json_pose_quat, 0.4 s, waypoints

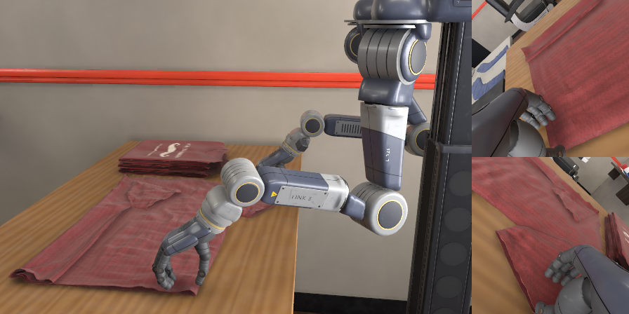R 332 -134 827, 0 0 -100, 100 3 0, 38, tips 15 20 124, 21 73 125, 4 73 125, -12 75 121, -28 76 109. L 456 355 827, 0 0 -100, -100 -3 0, 39, tips 15 -20 124, 21 -74 125, 4 -74 125, -12 -75 122, -28 -77 109. Base. Camera 232 1152 1309, 15 -95 -28, -99 -15 0
{"right": {"position": [0.332, -0.134, 0.827], "rotation": [0.002, -0.696, -0.718, -0.001], "gripper": 0.038, "thumb": [0.015, 0.020, 0.124], "index": [0.021, 0.073, 0.125], "middle": [0.004, 0.073, 0.125], "ring": [-0.012, 0.075, 0.121], "little": [-0.028, 0.076, 0.109]}, "left": {"position": [0.456, 0.355, 0.827], "rotation": [0.001, 0.718, -0.696, -0.001], "gripper": 0.039, "thumb": [0.015, -0.020, 0.124], "index": [0.021, -0.074, 0.125], "middle": [0.004, -0.074, 0.125], "ring": [-0.012, -0.075, 0.122], "little": [-0.028, -0.077, 0.109]}, "base": [0.000, 0.000, 0.000]}

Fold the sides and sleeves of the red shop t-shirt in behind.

{"right": {"position": [0.333, -0.133, 0.822], "ring": [-0.012, 0.074, 0.121]}, "left": {"position": [0.456, 0.356, 0.816], "rotation": [0.000, 0.718, -0.696, -0.001], "ring": [-0.012, -0.074, 0.122], "little": [-0.028, -0.076, 0.109]}}
